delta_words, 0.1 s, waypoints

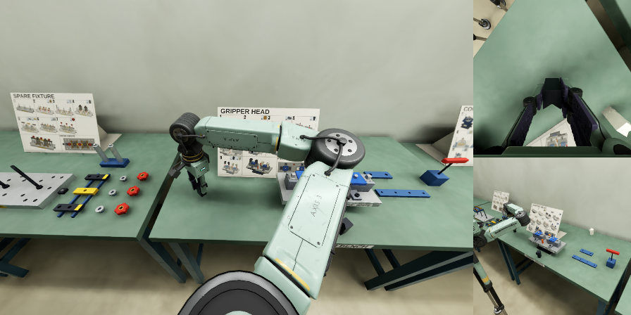R -135 467 374, 0 100 0, -71 0 71, 27. Base. Head 1 41. Camera 536, 0 65 76, 100 0 0

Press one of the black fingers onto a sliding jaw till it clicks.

R right 27 up 12 cw 1 close 27 B500500500 E505500
